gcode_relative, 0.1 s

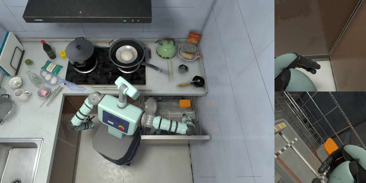R 421 -500 566, 4 -12 -99, 90 43 -1, 5, tips 15 27 90, 15 52 92, 6 37 62. L 33 389 436, 79 8 -61, 48 -70 53, 81, tips 13 10 103, 18 -89 104, 3 -89 105. Base. Camera -290 -319 2390, 38 18 -91, 43 -90 0

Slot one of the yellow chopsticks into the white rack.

G4 P0
